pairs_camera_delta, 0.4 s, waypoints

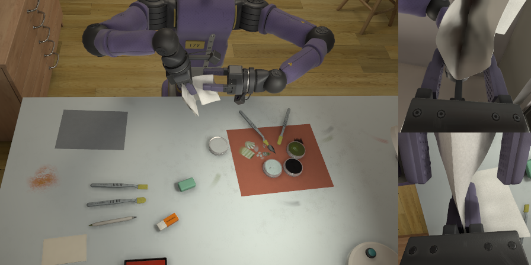R -19 -120 962, 34 53 78, 9 80 -59, 2. L 22 -142 926, -100 -4 2, -4 83 -55, 43. Camera 958, 9 -55 -83

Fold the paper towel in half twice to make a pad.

R: rotation rx=+0.0 ry=+0.1 rz=+0.0 grip=-2 | L: position x=-16 y=+5 z=+3 rotation rx=-0.3 ry=+5.9 rz=-3.7 grip=-34
